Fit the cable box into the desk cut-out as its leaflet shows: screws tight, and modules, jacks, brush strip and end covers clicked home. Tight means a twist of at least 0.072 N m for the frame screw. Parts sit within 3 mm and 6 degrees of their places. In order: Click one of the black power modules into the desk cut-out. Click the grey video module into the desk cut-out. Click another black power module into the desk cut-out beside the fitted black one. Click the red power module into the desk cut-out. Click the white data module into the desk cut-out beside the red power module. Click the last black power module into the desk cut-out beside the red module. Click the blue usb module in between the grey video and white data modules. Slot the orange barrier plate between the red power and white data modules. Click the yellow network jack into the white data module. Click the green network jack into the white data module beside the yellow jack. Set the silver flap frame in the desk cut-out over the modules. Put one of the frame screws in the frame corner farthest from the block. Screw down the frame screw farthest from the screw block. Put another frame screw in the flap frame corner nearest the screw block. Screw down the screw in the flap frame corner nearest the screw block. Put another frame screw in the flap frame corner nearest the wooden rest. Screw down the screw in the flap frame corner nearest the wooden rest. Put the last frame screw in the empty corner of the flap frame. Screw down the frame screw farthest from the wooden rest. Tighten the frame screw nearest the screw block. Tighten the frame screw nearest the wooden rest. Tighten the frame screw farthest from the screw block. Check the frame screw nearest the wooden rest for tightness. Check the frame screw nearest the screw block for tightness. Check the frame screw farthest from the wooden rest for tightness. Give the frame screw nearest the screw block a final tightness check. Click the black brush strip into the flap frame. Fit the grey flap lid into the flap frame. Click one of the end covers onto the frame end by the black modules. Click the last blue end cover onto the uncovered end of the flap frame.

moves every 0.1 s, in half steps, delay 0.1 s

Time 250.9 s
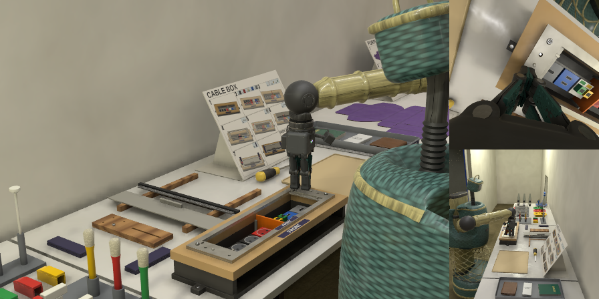C518 R544655651500600500451500413000e661593682

R494500494500602500500e494472490
R492500495500602500500e493470488
R491500496500602500500e490468488
R490500499502602499500e487468487
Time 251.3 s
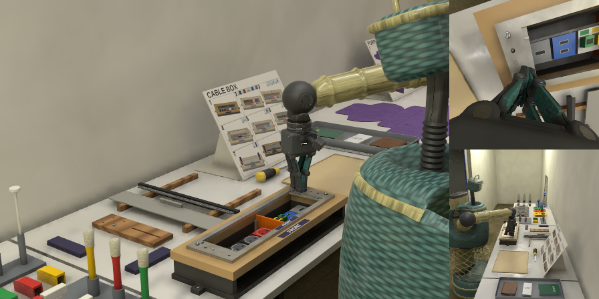C518 R543655650500600500404500473000e659587680

R491502501502604499500e489466486
R491500501500606500500e492466484
R492500503500600500500e492468484
R495500503500564500500
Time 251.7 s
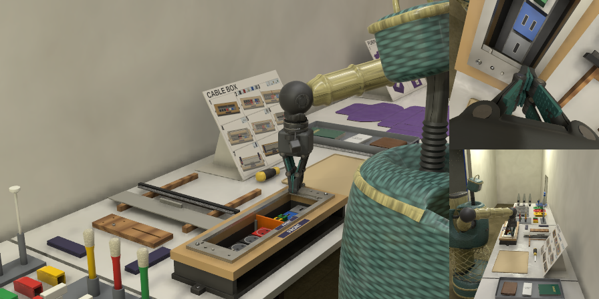C518 R541655650500600500413500550000e657579676

R498500501500524500500
hold
hold
R499500498502498499517
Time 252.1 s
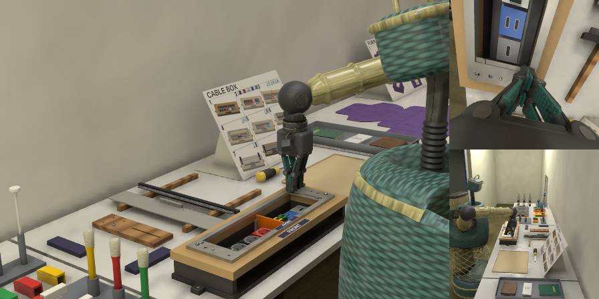C518 R541655650500600500425500566000e657577675

R499500498502488499500
R503498498500452500500
R505496497498414501500
R508494497500398500500e509536518
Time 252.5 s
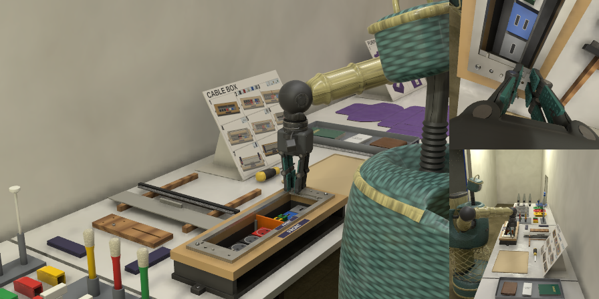C518 R541655650500600500406500535017e657579676

R508494497500394500500e509538518
R509498499499396498500e510534515
R508500502499400498500e507534515
R508500505500400500500
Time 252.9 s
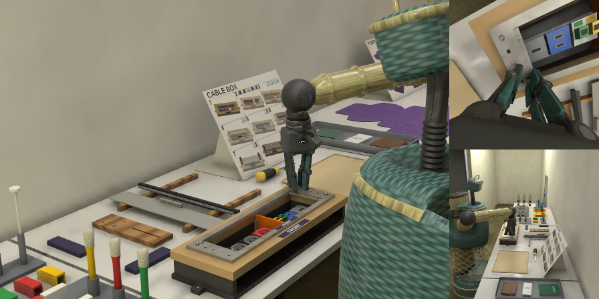C518 R543654650500600501406500467017e659585679

R508500505498400501500
R506500506497400499500
R504500507500400500500e502530511
R503500508500400500500e503532512
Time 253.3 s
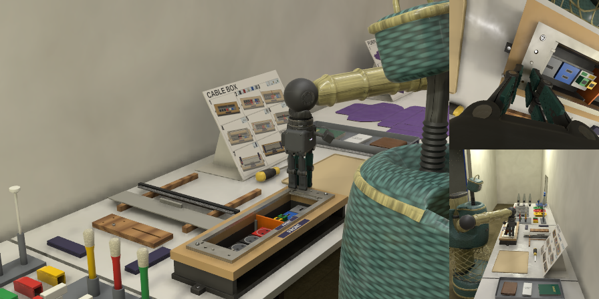C518 R544654651500600500455500411017e661592681

R500500507500400500500e500528512
R498500508500398500500
R497500507499400498500
R495500508499400498500e495526510
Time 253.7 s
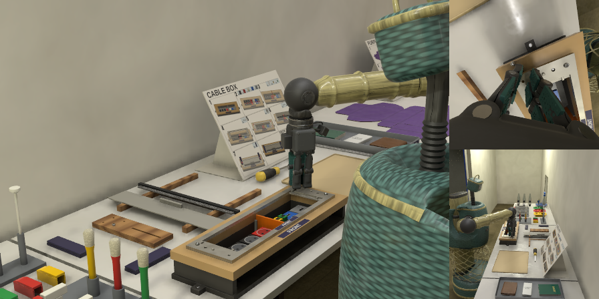C518 R545654653500600501530501405017e661598684

R495500508500400500500
R494500506498400501500
R492500503498400501500
R489500502500400500500e488522510
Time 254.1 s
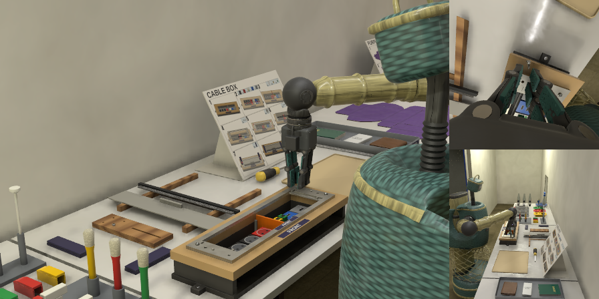C518 R543654654500600500592500461017e659604686

R489502502500400500500e483524511
R490504499499400498500e486524511
R491504496500396500500
R491504496500396500500
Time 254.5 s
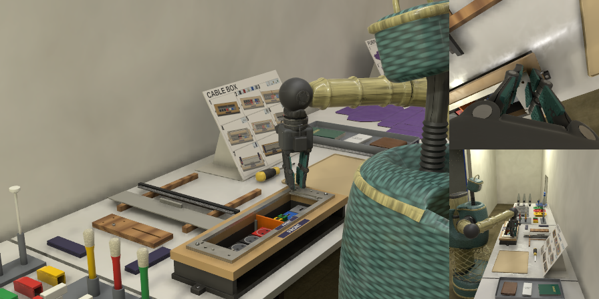C518 R541654655500600500593500537017e656609688

R491504494500396500500
R493504493500396500500e488520507
R496502490499394498500e486524509
R499502491499400498483e490520506
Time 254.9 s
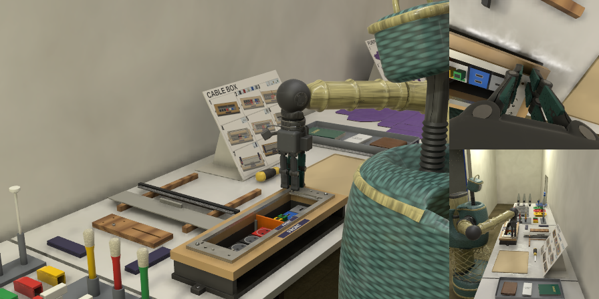C518 R540655653500600501538499593017e653613690

R498504494500438500500e495512503
R501504497500484500500
R502502503500538500500
R502500506500582500500
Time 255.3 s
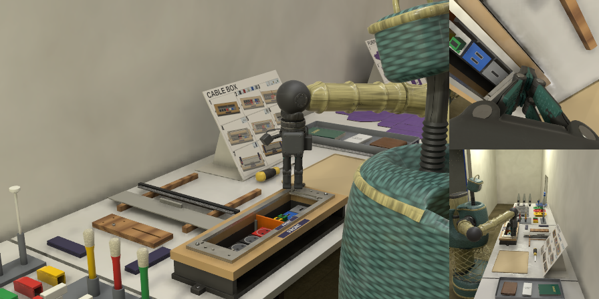C518 R540655653500600500524500597000e653614690

R503500508500602500500e508484495
R505500508502606499500e508486495
R507500507502606499500e513484494
R508500505500604500500e514480491
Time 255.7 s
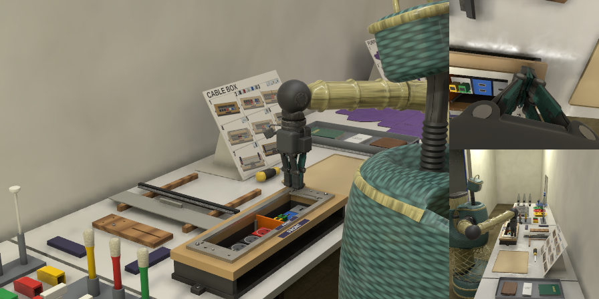C518 R541655654500600501580500560000e655611689

R508500502500604500500e515484493
R509500499502602499500
R508500497502600499500
R508500497500600500500
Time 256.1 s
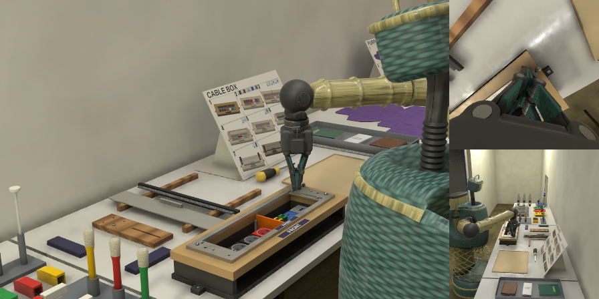C518 R543655655500600501597500476000e658605687

R508500495501600502500e512486493
R506500494503600501500
R506500494500600500500
R503500493500600500500
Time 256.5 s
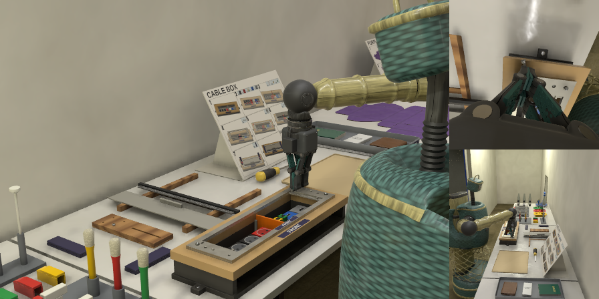C518 R544655653500600500553500415000e661601685

R502500492500600500500e502480492
R501500490500602500500
R499500491502602499500
R499500491502600499500e496478493
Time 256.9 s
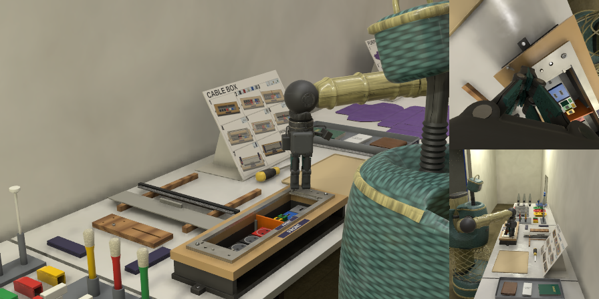C518 R545655652500600500488500401000e661597683

R495500492500600500500
R493500493500600500500
R493500493502600499500
R492500495502600499500e492474491
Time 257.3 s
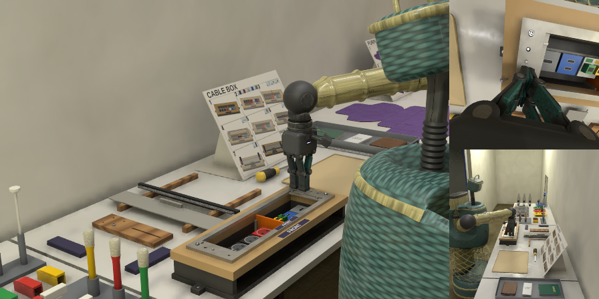C518 R544655650500600500423500437000e660591681

R492500498500600500500
R492502498500602500500
R490500499502606499500e491468486
R491500501502606499500e491470486
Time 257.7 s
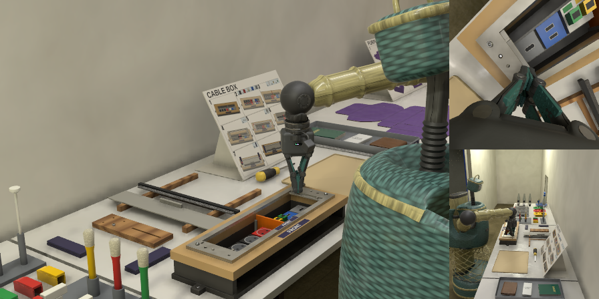C518 R542655649500600500400500509000e658584679

R492502505501602502500e493468485
R493502504501568502500e495478489
R497500502500526500500
hold
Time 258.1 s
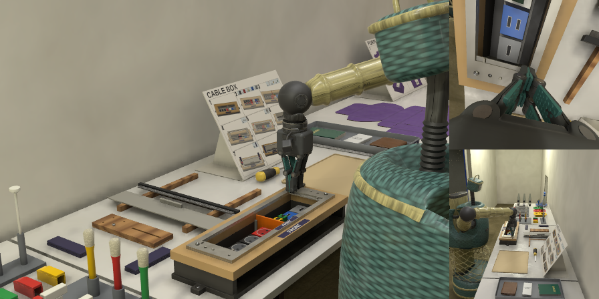C518 R541655650500600500424500565000e656578676

hold
R501500497500498500517
R501500497500490500500
R502498496500452500500
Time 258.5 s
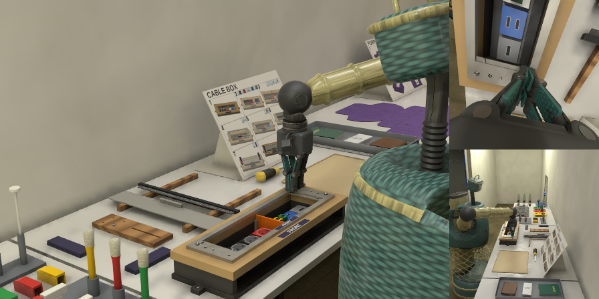C518 R541655650500600500423500564009e657578676

R505498497500414500500
R510496496500398500500e508534516
R511496498500396500500e509538518
R507498500500396500500e509534514
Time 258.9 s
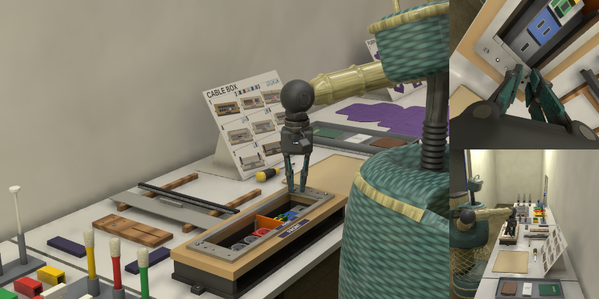C518 R542654650500600501400500496017e658585679

R507498500499398498500
R507498503499400498500
R506500506498400501500e509534514
R506500506498400501500e509536514
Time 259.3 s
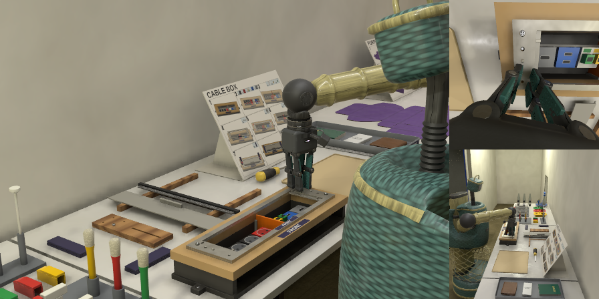C518 R544654650500600500432500427017e660591681

R504500507500400500500e505530511
R502500506500400500500e502528511
R500500507499400498500
R499500510499400498500
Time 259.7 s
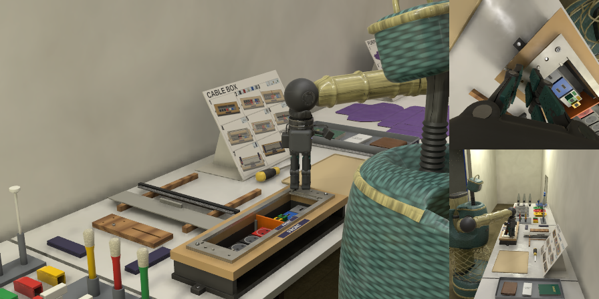C518 R545654652500600500502500400017e661597684

R498500508498400501500
R495500508498400501500e496528509
R494500506500400500500e493528511
R492500505500400500500e492522510
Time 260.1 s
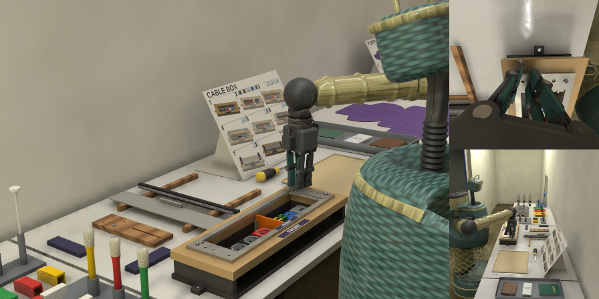C518 R544654654500600500564500423017e660601685

R493500504500400500500e491520508
R492502503500400500500e491520508
R491502501500400500500e485516507
R490502499499398498500e485520510
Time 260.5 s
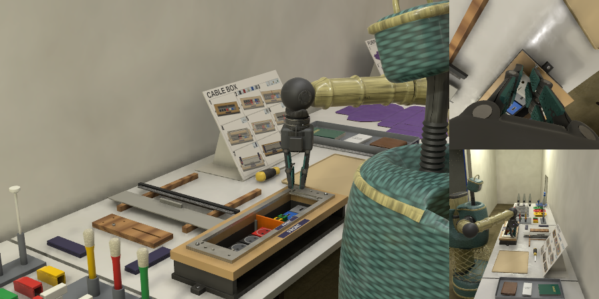C518 R542654655500600500600500499017e658607687

R491502496499396498500e485522510
R491504496500396500500e486522509
R491504494500396500500
R493504493498396501500
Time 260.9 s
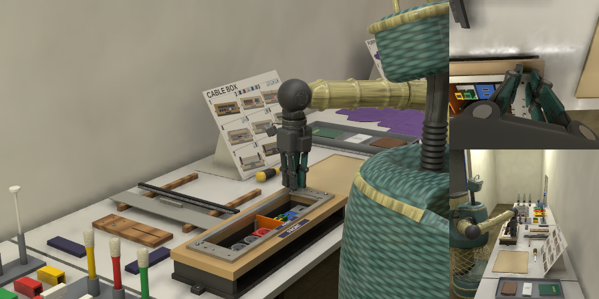C518 R541655654500600501577500563017e655611689

R495504492497396499500
R499504491499402498483e488524507
R498504494500438500500e493516504
R501504497500484500500
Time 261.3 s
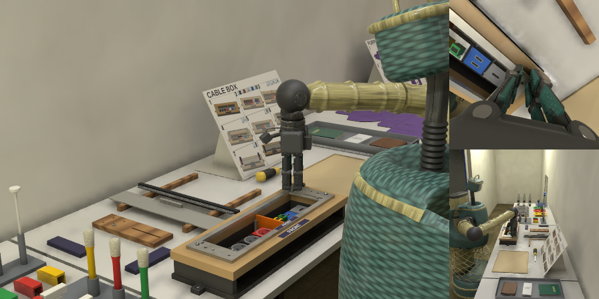C518 R539655652500600500512500599001e653615690

R501502502502538499500
R502500506502582499500e505488497
R504500510500602500500
R507500507500606500500
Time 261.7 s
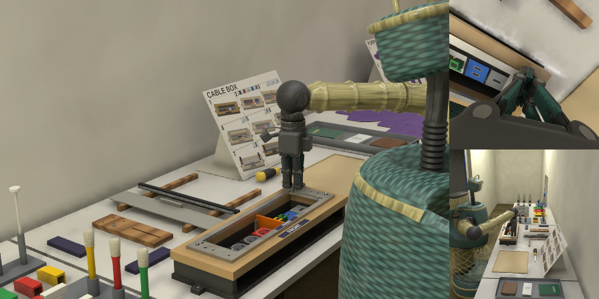C518 R540655654500600500558500581000e654612690

R508500505500606500500e512482493
R507500503502604499500e513484494
R508500505502604499500
R508500502500602500500
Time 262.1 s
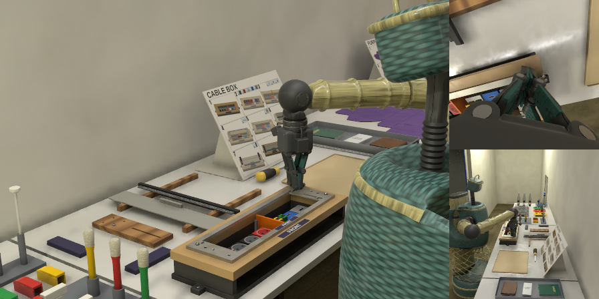C518 R542655654500600500597500524000e656609688

R508500497501600502500e515486493
R510500496502600499500e508488495
R508500495500600500500
R506502494500600500500
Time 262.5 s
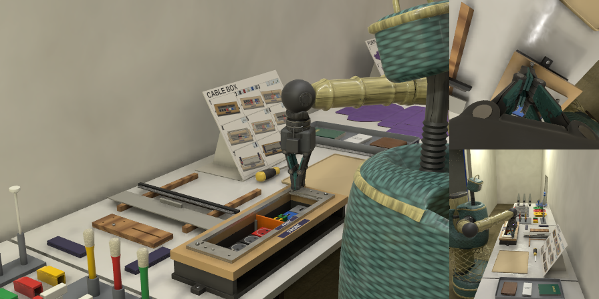C518 R544655654500600500581500441000e660604686

R506502494502600499500
R503502493502602499500e503482493
R502502492500602500500
R500502493500600500500
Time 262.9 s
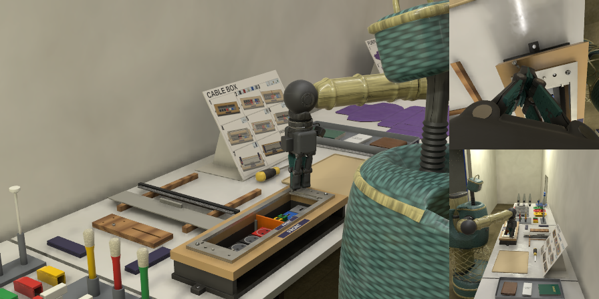C518 R545655652500600500517500401000e661599684

R499502491502600499500e497476492
R496502490502602499500e496478493
R497502492502600499500e495474492
R494502494502600499500e492472491
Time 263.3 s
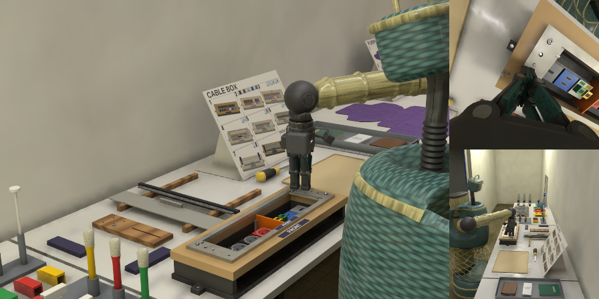C518 R544655651500600500452500412000e661595683

R492502495500600500500e494472490
R492502495500600500500e494472490
R493502497500602500500e490470488
R492502498500602500500
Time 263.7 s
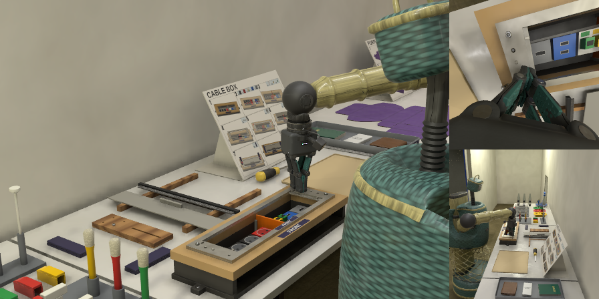C518 R543655649500600500405500470000e659589681

R490502499500604500500e490468488
R490502504502604499500e488470489
R490502504502602499500e487470487
R494502502500570500500
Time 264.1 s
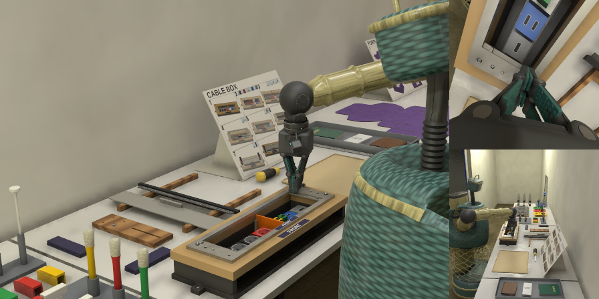C518 R541655650500600501412500547000e657582678

R497502502500528500500
hold
hold
R499480503500496500500
